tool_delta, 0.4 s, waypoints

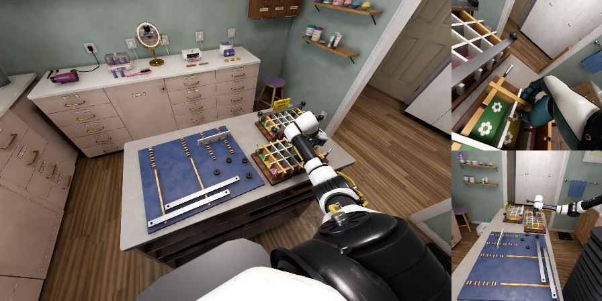R 426 605 578, 5 100 3, 93 -5 36, 24, tips 15 28 125, 24 67 126, 6 66 126, -10 40 62, -22 40 56. Base. Head -26 48. Camera 674, 0 75 67, 100 0 0

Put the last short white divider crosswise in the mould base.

R500500495500500500501t500500500i500500500m500500500r500500504l500499504 B500500500
